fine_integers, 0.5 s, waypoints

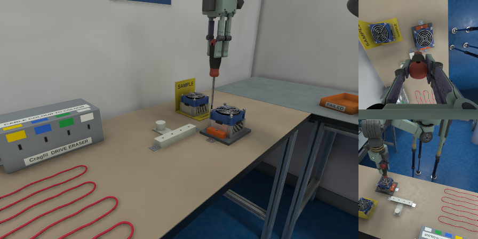R 744 -96 1072, 0 0 -100, -99 12 0, 33. Base. Camera 314 400 1128, 71 -59 -40, -64 -77 1
74353,-9558,107159,-20789,23541,-27,3291,0,0,0

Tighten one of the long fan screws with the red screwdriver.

74364,-9556,107672,-22047,22373,-26,2331,40,0,1
